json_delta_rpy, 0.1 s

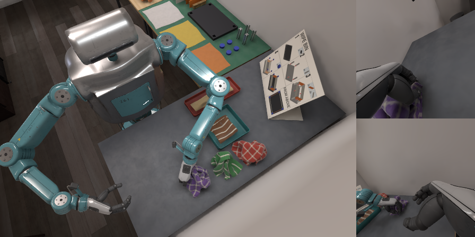R 517 -229 941, -17 89 -42, 98 18 0, 50, tips 15 14 124, 21 79 125, 4 79 125. L 568 31 780, 0 0 -100, -72 70 0, 0, tips 16 -44 120, 21 -58 123, 4 -59 122. Base. Camera 719 -42 1781, -40 19 -90, 52 86 -5

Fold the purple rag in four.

{"left": {"thumb": {"thumb_x": 0.0, "thumb_y": -1.2, "thumb_z": -0.8}, "index": {"index_x": 0.2, "index_y": 1.1, "index_z": -0.7}}}
